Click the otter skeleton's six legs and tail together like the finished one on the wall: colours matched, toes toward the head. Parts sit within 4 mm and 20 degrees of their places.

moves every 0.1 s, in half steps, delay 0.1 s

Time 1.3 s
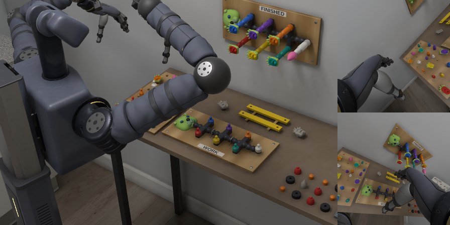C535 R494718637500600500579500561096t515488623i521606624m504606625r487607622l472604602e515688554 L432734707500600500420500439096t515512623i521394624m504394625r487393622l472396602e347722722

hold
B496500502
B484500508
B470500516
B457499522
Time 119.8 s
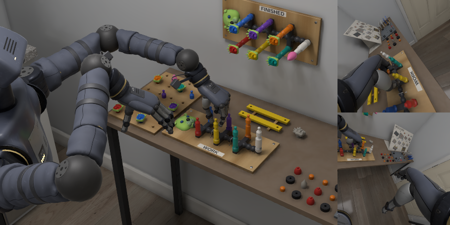C535 R471718545500600500600500506096t515488623i521606624m504606625r487607622l472604602e442688464 L520772618502600499417503556009t515471624i516438626m507456565r490457557l479458552e433722677

Lt500495500i500504500
Lt500494500i500505500
Lt499495500i500506500l500500502
hold
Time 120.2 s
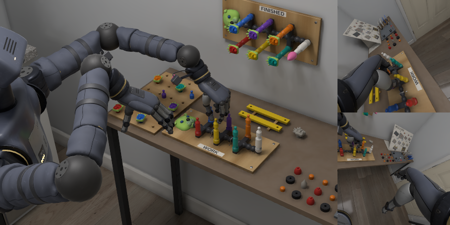C535 R471718545500600500600500506096t515488623i521606624m504606625r487607622l472604602e442688464 L520769618500600500417500556002t515467624i516442626m506457574r490459566l478461560e434720676

Lt500496500i501506500
Lt501498499i501504498
Lt501491497i502510496m500500498r500500498l501499498
L500500500t502485494i503516493m501500497r500500497
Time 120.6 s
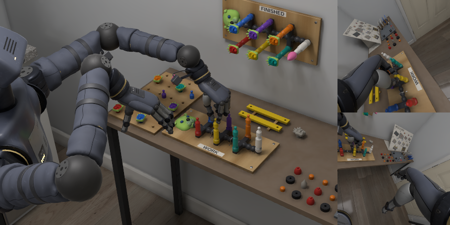C535 R471718545500600500600500506096t515488623i521606624m504606625r487607622l472604602e442688464 L520769618500600500417500556000t515465625i516445626m506457575r490459566l478461560e434720676

Lt502482494i503517493l501500497
L500506500t502484494m500500497r500500497l501500497
L498520502502500502500m500500497r500500497
L498530504502500504500m500500497l500500498
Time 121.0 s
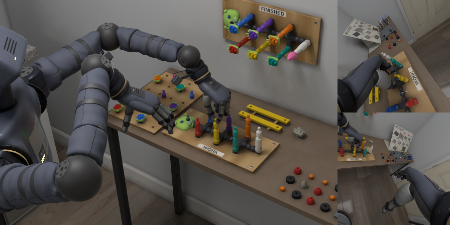C535 R471718545500600500600500506096t515488623i521606624m504606625r487607622l472604602e442688464 L520770618500600500417500556000t515463624i519446625m506457571r490459562l479461556e434720676

L496540506m500500497r500500497l500500498
L496542508502500506500
L497542510t502488496i500515494m500500497r500499497l500499498
Lt501494499i499509497m500500497
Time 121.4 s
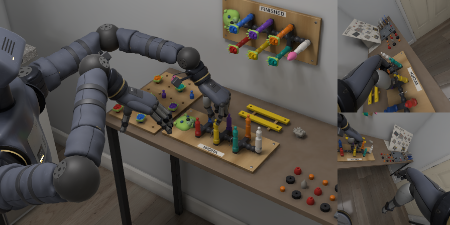C535 R470718544500600500600500506096t515488623i521606624m504606625r487607622l472604602e442688464 L520771617500600500417500556000t514462623i519446625m506457568r490460559l479461554e434721675

Lt502496499i500507497m500499499r499499499
Li501507498m500499501r499500501l500500501
L498532508502500504500
L498514504502500502500m500500502r500500502l500500502
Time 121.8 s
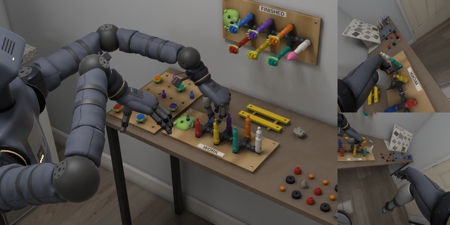C535 R470718544500600500600500506096t515488623i521606624m504606625r487607622l472604602e442688464 L520771617500600500417500556000t513464623i517446625m506456566r490459558l479460553e434721675

L498506502500500500500t502497500i501503499m500500501r500500501l501500500
L498506502t500499500i500500499m500500499r500500499l500500499
L498504502t500501500i500498500
Lt500502500i500497500
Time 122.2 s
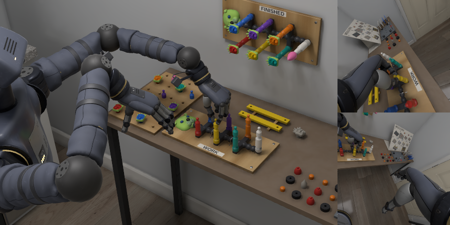C535 R471718545500600500600500506096t515488623i521606624m504606625r487607622l472604602e442688464 L520770617501600500418501557000t513465624i517446625m506456567r490459559l478460554e434721676

L500502502t500504500i499496500
Lt501508500i499489500m500500502r500500502l501500501
L500494502t501508500i498485500m500502504r500500503l500500503
L500486500t502506500i499488500m500501504r500500504
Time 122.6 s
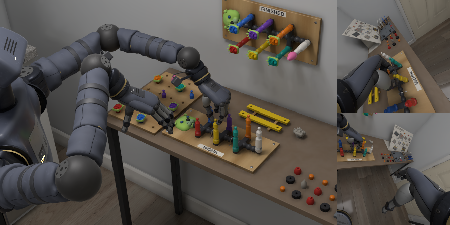C535 R471718545500600500600500506096t515488623i521606624m504606625r487607622l472604602e442688464 L520771618500600500418500557005t513469624i516441625m506456567r490459559l478460553e434721676

L498476502500494500500i499495500m500501504r500500504l500500503
L494470508500486500500i500501500e492476504
L485474525500478500500m500500502r500500502l501500502
L473486546500470500500m500500502r500500502
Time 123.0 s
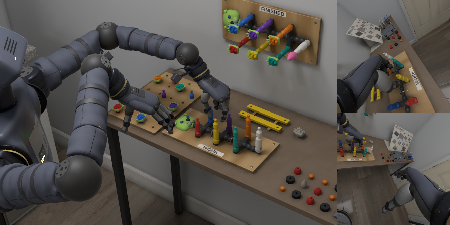C535 R471718545500600500600500506096t515488623i521606624m504606625r487607622l472604602e442688464 L519766619500600500415500552015t514474624i515430625m507457571r490459563l478460557e433718676

L463498560500466500500
L460500566500466500500m500499502l500500501
L460500566500466500500r500501501l500501501
L460500566500464502500
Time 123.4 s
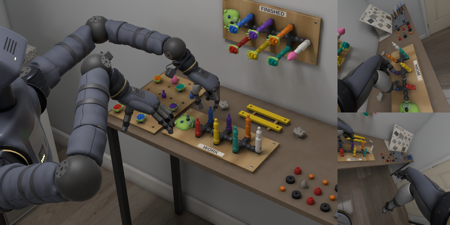C535 R471718545500600500600500506096t515488623i521606624m504606625r487607622l472604602e442688464 L511764632501600500404501527015t514475624i515432625m507457574r490459565l478460558e420717686

L460500566500464502500e450498529
L460500566502466500500e449500527
L460500566502466500500e449504525
L460500566500466502500
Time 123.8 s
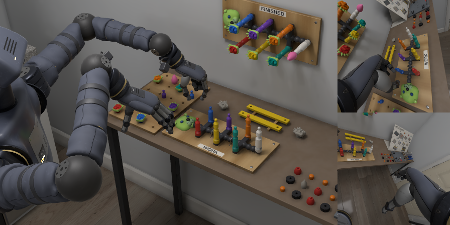C535 R471718545500600500600500506096t515488623i521606624m504606625r487607622l472604602e442688464 L502764647501600500400501500015t514475624i515432625m507456574r490460566l478461559e408717693

L460500566500466502500
L462500564500466500500
L460500566500466500500
L460500566500466500500
